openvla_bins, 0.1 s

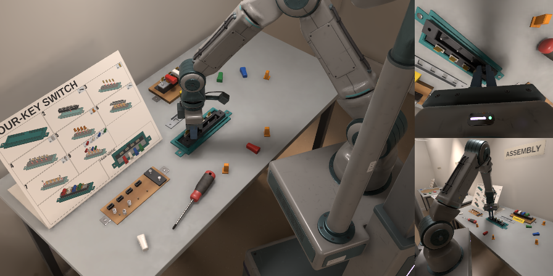R -41 -15 1401, -1 67 74, 7 74 -67, 9. Base. Camera 1076, 1 -67 -75

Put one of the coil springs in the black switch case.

128 128 128 128 129 129 43 128 128 128
